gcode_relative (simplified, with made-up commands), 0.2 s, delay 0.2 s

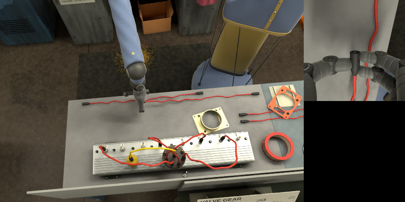R 733 -473 46, 1 0 -100, -90 -43 -1, 9, tips 0 -15 156, 15 16 159, -15 16 159. Base. Camera 1238 -182 1350, -38 -17 -91, -34 94 -3

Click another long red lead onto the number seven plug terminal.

G91 G1 X13.5 Y-38.9 Z14.4 A5.8 B-6.4 C-8.6 S0.0
